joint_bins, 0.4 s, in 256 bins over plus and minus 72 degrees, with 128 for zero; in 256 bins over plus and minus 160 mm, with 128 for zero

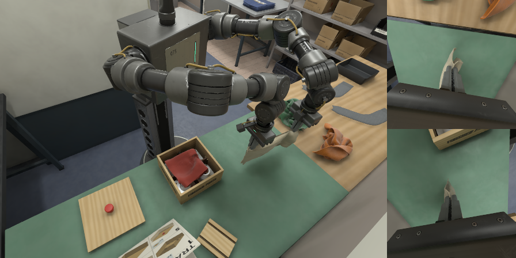R joints 109 5 -112 86 -71 20 106, 548 -61 1014, 0 0 -100, -90 43 0, 3. L joints 107 4 -123 58 -71 31 28, 652 145 1013, 0 0 -100, 90 -44 0, 3. Torso joints 761. Base. Camera 614 -568 1639, -37 52 -77, 79 62 4

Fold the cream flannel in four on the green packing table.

128 128 128 128 128 128 128 13 128 128 128 128 128 128 128 0 128 128 128 128
